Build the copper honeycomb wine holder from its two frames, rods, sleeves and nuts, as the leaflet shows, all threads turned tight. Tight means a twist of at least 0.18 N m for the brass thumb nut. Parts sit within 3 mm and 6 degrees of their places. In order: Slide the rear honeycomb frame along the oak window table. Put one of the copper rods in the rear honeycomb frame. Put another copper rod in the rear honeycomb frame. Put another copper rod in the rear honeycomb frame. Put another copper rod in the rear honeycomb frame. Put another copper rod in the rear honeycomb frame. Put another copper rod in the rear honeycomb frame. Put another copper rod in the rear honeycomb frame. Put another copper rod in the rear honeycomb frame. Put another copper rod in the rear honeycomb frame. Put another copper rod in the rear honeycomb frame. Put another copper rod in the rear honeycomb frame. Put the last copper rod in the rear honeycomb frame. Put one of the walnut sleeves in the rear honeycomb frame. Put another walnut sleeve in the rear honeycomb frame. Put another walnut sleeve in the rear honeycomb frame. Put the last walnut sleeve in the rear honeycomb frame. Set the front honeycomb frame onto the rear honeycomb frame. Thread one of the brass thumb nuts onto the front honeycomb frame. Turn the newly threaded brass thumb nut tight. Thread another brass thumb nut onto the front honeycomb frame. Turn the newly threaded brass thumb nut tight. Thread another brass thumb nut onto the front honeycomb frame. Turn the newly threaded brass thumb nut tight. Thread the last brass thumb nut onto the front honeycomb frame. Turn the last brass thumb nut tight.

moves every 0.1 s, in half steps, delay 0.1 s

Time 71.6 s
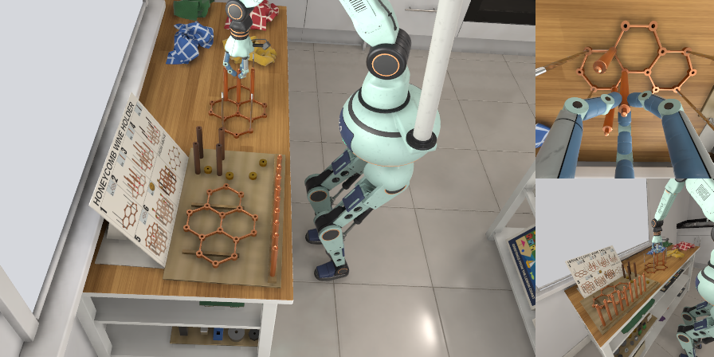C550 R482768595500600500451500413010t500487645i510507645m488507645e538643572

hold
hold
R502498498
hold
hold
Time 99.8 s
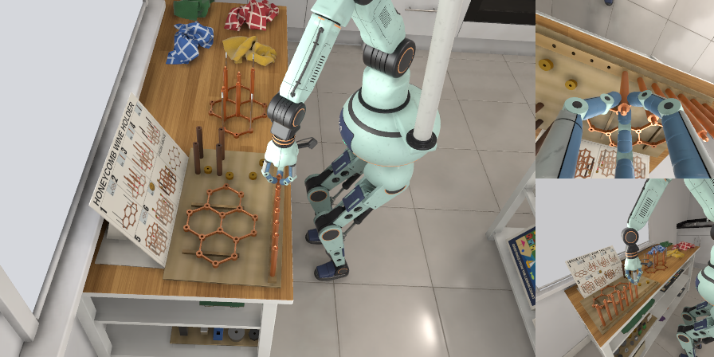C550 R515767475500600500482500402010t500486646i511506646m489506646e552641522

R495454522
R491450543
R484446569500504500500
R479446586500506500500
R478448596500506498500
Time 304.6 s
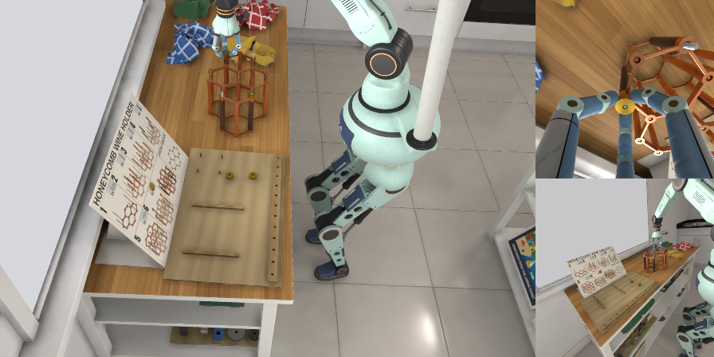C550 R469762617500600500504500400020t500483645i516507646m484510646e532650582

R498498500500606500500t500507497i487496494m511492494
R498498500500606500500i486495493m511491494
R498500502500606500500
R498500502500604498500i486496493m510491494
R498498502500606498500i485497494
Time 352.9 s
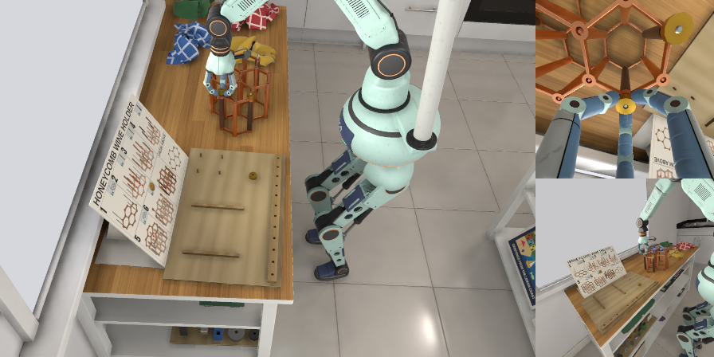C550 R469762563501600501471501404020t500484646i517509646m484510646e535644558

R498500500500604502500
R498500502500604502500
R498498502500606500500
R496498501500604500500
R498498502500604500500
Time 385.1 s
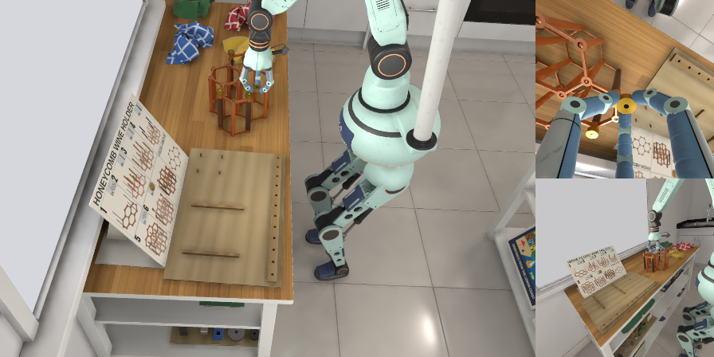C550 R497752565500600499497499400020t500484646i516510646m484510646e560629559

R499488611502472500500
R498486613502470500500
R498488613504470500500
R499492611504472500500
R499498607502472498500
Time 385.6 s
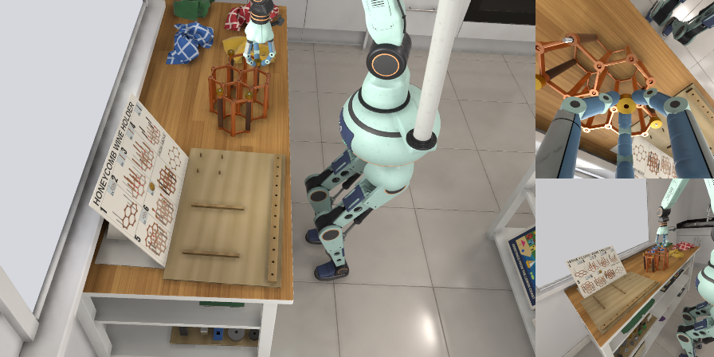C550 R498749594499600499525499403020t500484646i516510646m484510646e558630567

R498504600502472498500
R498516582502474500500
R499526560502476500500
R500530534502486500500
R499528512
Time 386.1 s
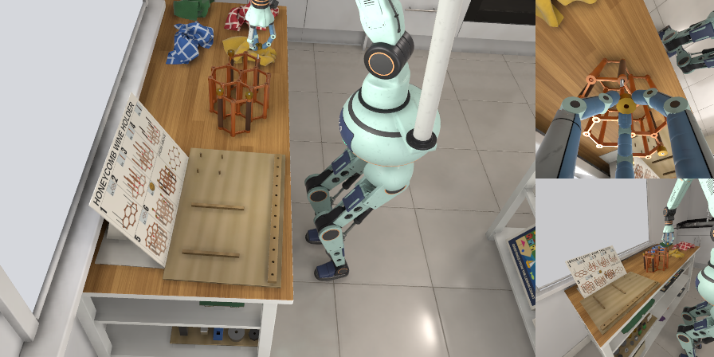C550 R498752616500600499547499412020t500484646i516510646m484510646e551635576

R500516500
hold
hold
hold
R500504500502498500500
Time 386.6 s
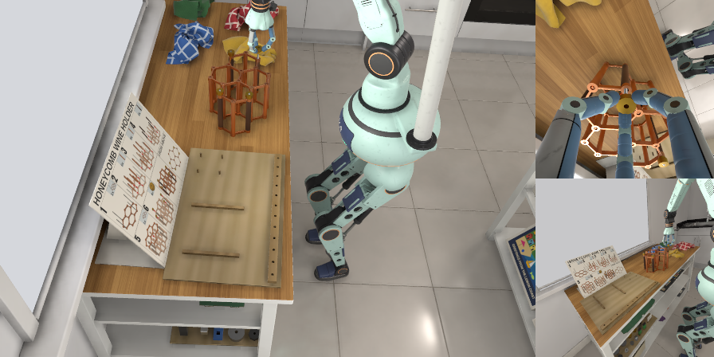C550 R498755616500600500547500412020t500484646i516510646m484510646e550635577

R498508500502498498500
R498510500502500498500
R498508500
R500506498
R500506498
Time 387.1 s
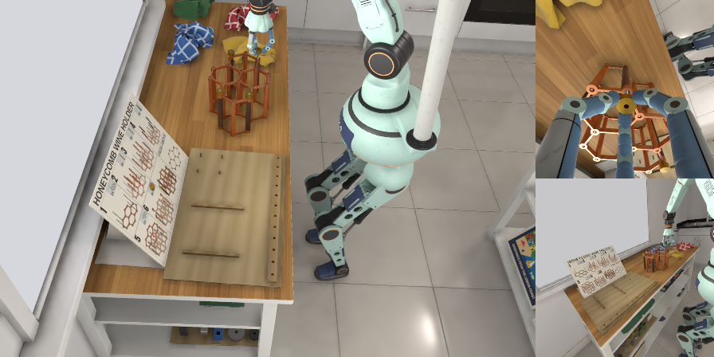C550 R497757616501600501548501412020t500484646i516510646m484510646e549636577

hold
hold
Ri488493494m511496495
hold
hold
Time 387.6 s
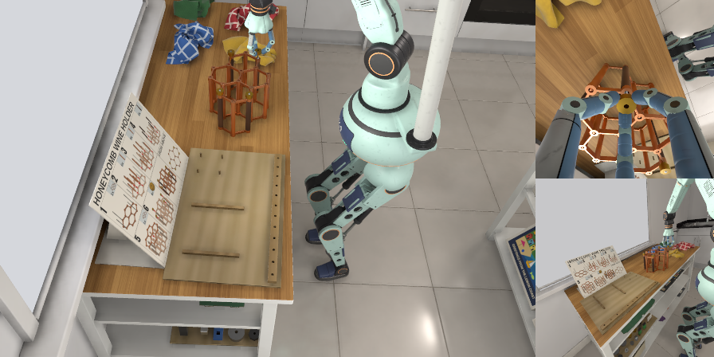C550 R497758616501600501548501412020t500484646i516510646m484510646e549636577

hold
R502498500
hold
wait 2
R500502500
R500502498
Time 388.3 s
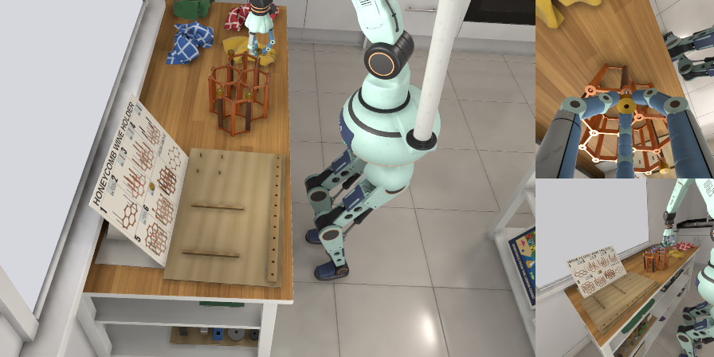C550 R498757616501600501548501412020t500484646i516510646m484510646e549636577

R500504498
R500506500
R500508500500500498500
R500508500
R500508498
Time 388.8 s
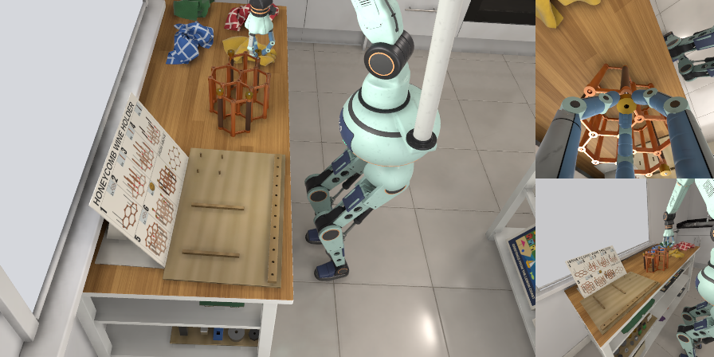C550 R498759616501600501548501412020t500484646i516510646m484510646e548637578

R500510498
R500512500
R500512500m510495496
hold
R502502498
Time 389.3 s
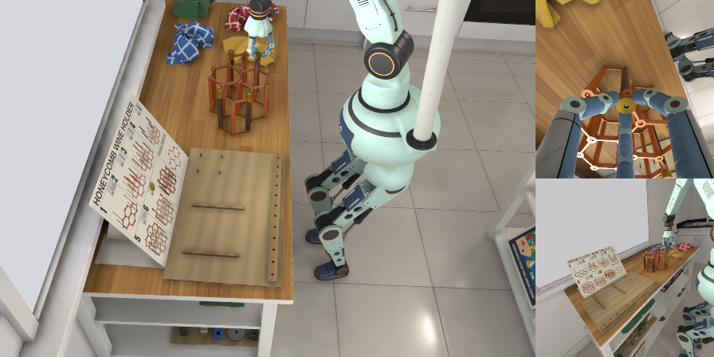C550 R497761616501600501548501412020t500484646i516509646m484510646e547638578

R500500500
hold
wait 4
R502500498498516502500
R502500498498536504500
R502502498498564502500i487495494
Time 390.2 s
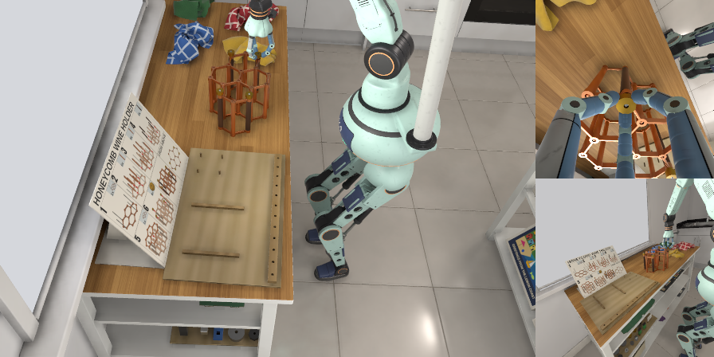C550 R497761616500600500536500407020t500484646i517509646m485510646e547638578

R500502498500590500500
R500500498500602500500
R500500498500604500500
R500502498500606500500
R498502498500604500500
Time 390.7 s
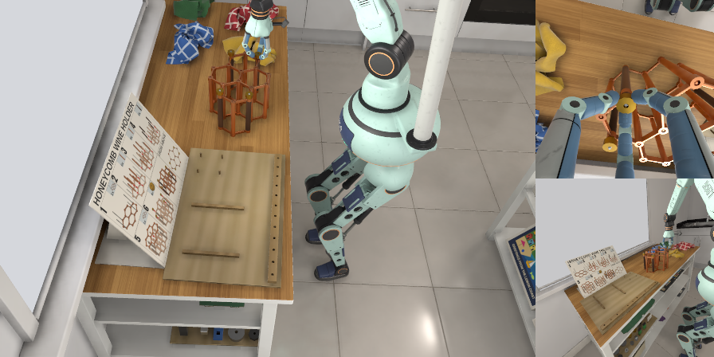C550 R498761616500600501448500414020t500483646i516509646m485510646e547638578

R498500498498604500500
R498500500498604500500
R498502500500604500500
R496502500500604500500
R496500500500604500500
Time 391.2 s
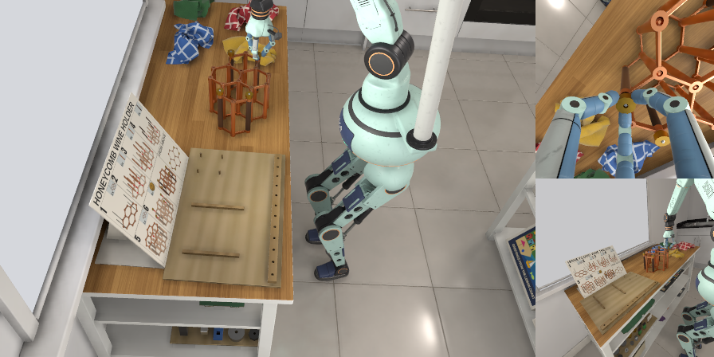C550 R498761616500600500400500495020t500483646i516509646m485509646e547638579

R496500500500604500500
R496502501500604500500
R496502501500604500500
R496500501500604500500
R496500501500604500500
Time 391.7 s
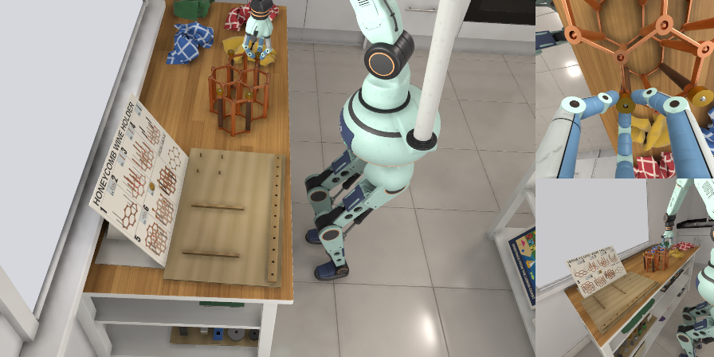C550 R498761616501600499440501580020t500483646i516509646m484509646e547638579

R498502504500604500500
R498502504502604500500
R498500504502604500500t501510496i488496495m509496496
R498500504500604500500
R498502504500606500500
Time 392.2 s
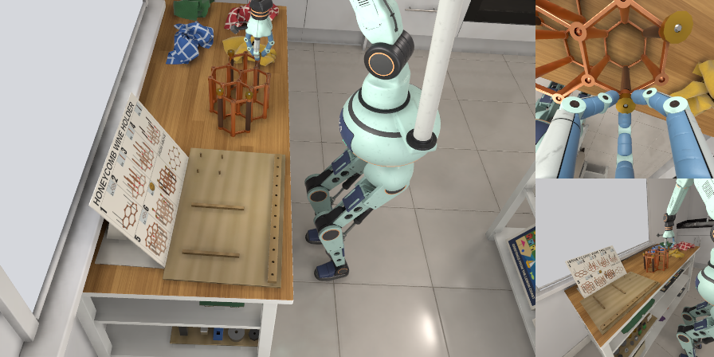C550 R498761615501600499532501595020t500483646i516509646m484509646e547638579

R500502504502606500500
R500500504502606500500
R500500504500606500500t501509496i490496495m508497496
R502502502500604500500
R502502502500604500500t501508496
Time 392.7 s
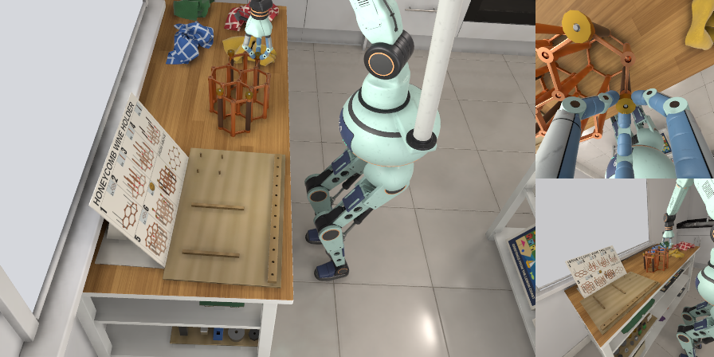C550 R497762616500600499596500526020t500483646i515510646m483509646e547638579

R502500502500604500500t501508496
R502500502500598498500t501509496i489495495m510496496
R502500500500560498500t501509496
R502500500500524500500t501510496
Rm511495495
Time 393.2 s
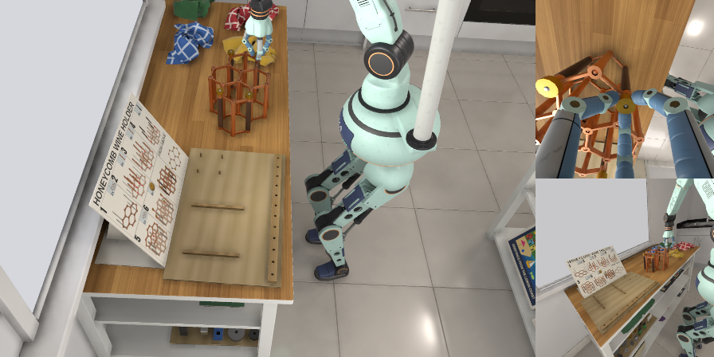C550 R497762616500600500592500461020t500484646i516510646m484510646e547638579

hold
R502502500500498500500t501507496i491496496m508496496
R502502500500494500500t500502499i497498499m503499499
R502500500500490500500t500499500i501500500m499501500
R502500500500478500500t500497500i503502500m497502500
R502502500500464500500t500495500i504503500m496503500
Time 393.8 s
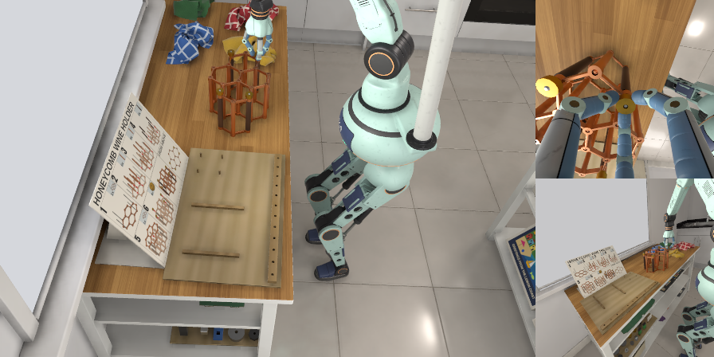C550 R497761616499600500594500466023t500482646i516510646m482510646e547638579

R500502500500434500500
R500500500500408500500t500496500i502501500m499501500
R500500500500396500500
R500500500500394500500t500498500i501500500
R500500500500394500500
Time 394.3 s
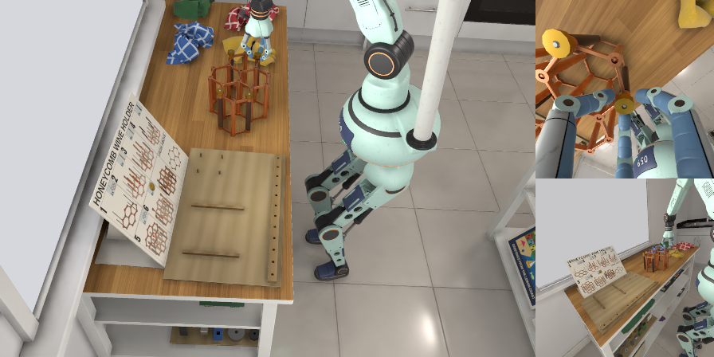C550 R498762616500600499592500539031t500477646i520512646m479512646e547638579

R498498500500394500500
R498500500500394502500m499500500
R500500500500392502500
R500500500500394500500
R500500500500394500500
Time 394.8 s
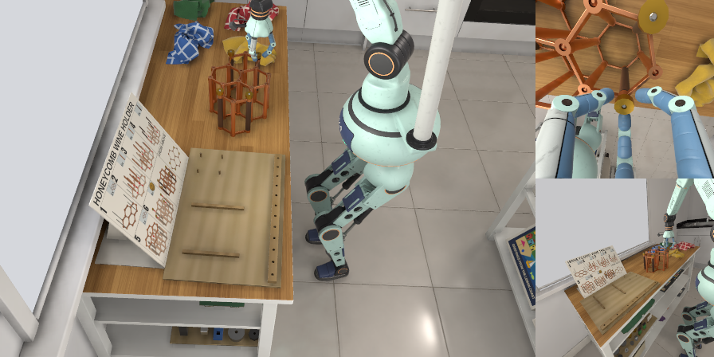C550 R498762616500600500517500599033t500476646i521513646m479512646e547638579

R500500500500394500500
R500500500500394500500
R500500500500394500500
R500500500500394500500
R500500500500394500500
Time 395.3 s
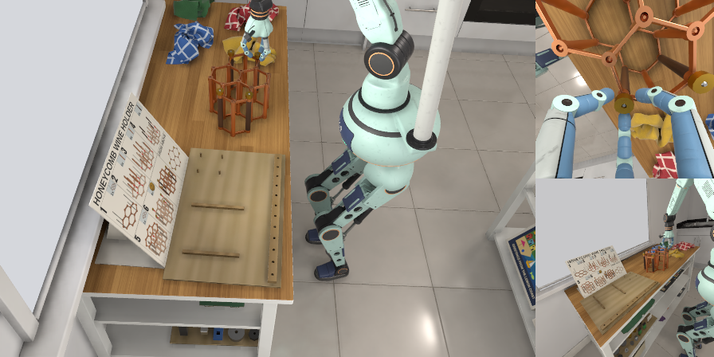C550 R498762616500600500426500567033t500476646i521513646m478512646e547638579

R500500500500396500500
R500500500500394500500
R500500500500392500500
R500500500500394500500
R500500500500394500500
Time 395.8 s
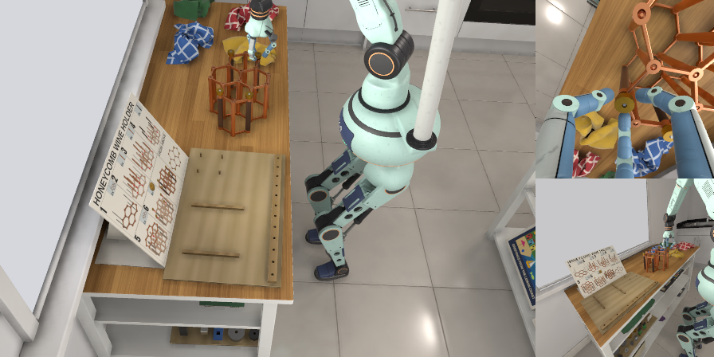C550 R498762616500600500404500473033t500476646i521513646m478512646e547638579

R500500500500396500500
R500500500500396500500
R500500500500394500500
R500500500500394500500
R500500500500394500500
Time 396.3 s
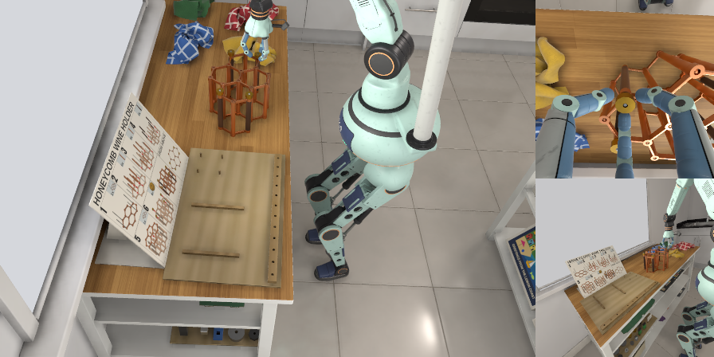C550 R498762616500600500470500405033t500476646i521513646m478512646e547638579

R500500500500392500500
R500500500500394502500
R500500500500402502500
R500500500500438500500
hold
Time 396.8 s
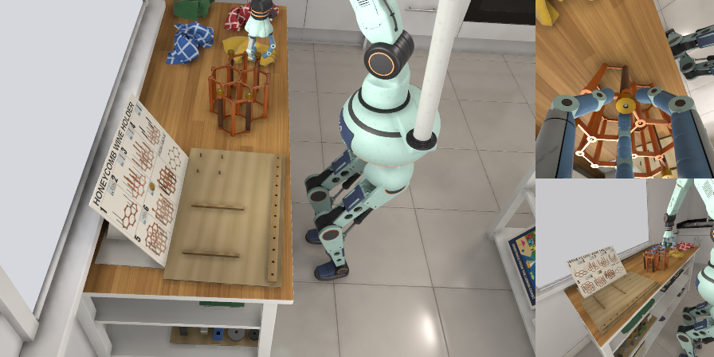C550 R497762616500600500559500419033t500476646i521513646m478512646e547638579

hold
R500500500500500500500
hold
Rt500504500i497498500m504498500
R502498502500504500500
R502498502500508500500t500504500
R502500500500512500500t500504500i497498500m504498500
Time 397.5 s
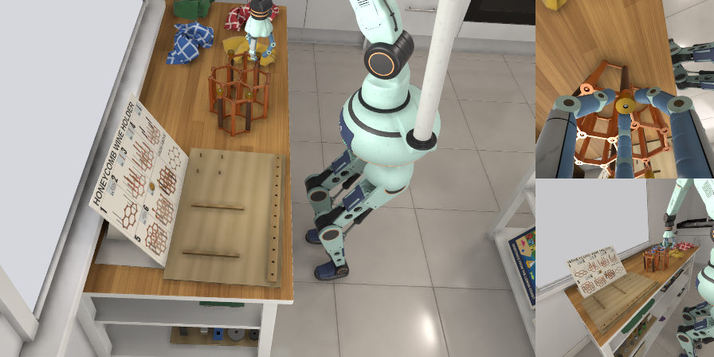C550 R498761616500600500561500421027t500479646i518511646m481511646e547638579

R502500500500516500500t500501500i500499500m501500500
R500500500500528500500t500503498i496497498m505497497
R500500502500544500500t500506497i492495496m509495495
R500500502500570500500t500503498i495497498m506496497
R500500500500592500500t500503499i495498498m506495497
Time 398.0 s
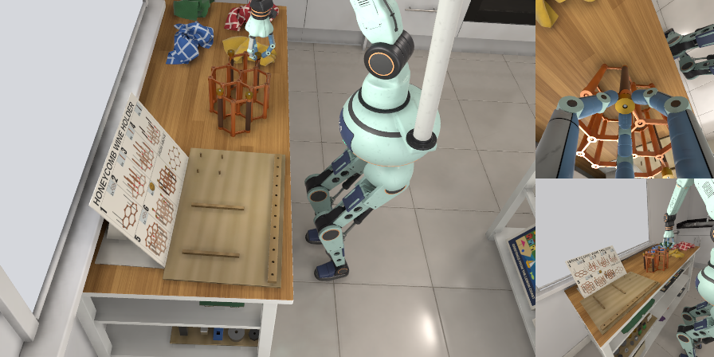C550 R498762616500600500535500407021t500483645i516509645m483511646e547638579

R500500500500602500500t500504498i493497497m507494496
R500500500500606498500t500505498i492497496m508494496
R500500502500606498500t500506498i490496496m509494496
R500500502500604500500t500506497i490496495
R500498502500604500500i489496495
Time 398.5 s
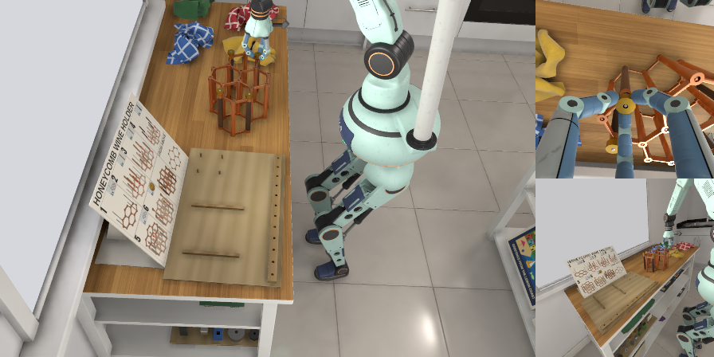C550 R498762616501600500444500417020t500483645i517509645m484510645e547638579

R500500500500606500500
R500500502500608500500
R500498502500606500500
R500500502500606500500
R498500502500606500500
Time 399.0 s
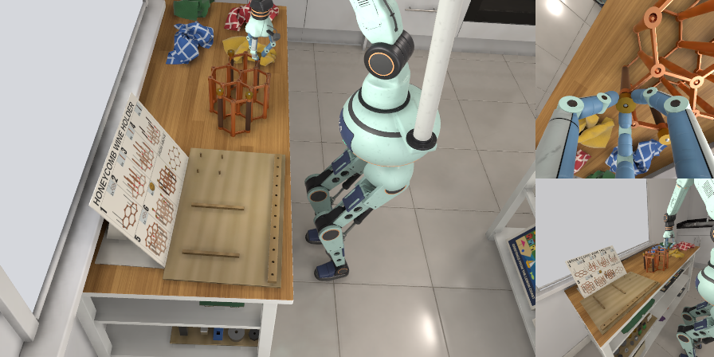C550 R498762616500600500400500503020t500483645i517508645m485509645e547638579

R500498502500604500500
R500500502500604500500
R500500502500604500500
R500498502500606500500
R500498502500606500500
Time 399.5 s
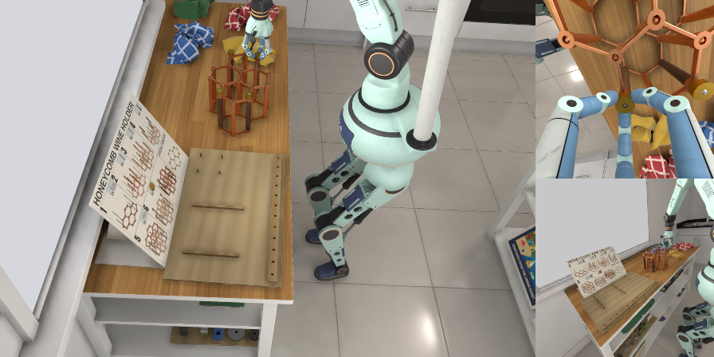C550 R498762616500600500448500585020t500482645i517508645m485509645e547638579

R500500502500606500500
R500500502500604500500
R500498502500604500500
R500498502500606500500
R500500502500608500500
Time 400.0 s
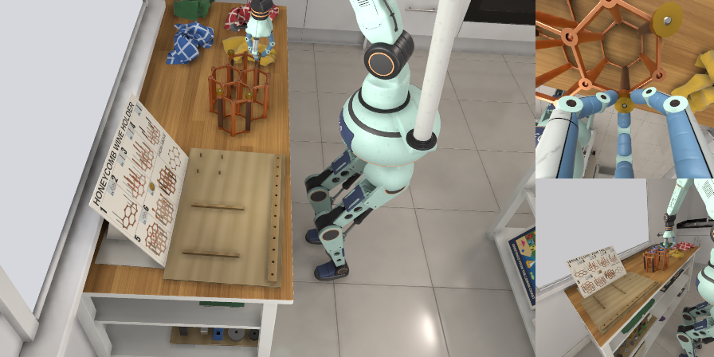C550 R498762616500600499543500590020t500481645i516507645m484508645e547638579

R500500502500606500500
R500500502500606500500
R500500502500604500500
R500498502500606500500
R500498502500606498500
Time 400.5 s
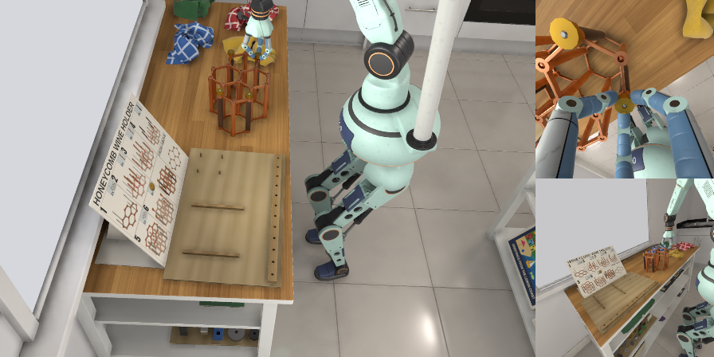C550 R498762616500600499599500513020t500482645i516508645m483508646e547638579

R502500502500598498500
R502500502500562500500
hold
hold
Rm510497495
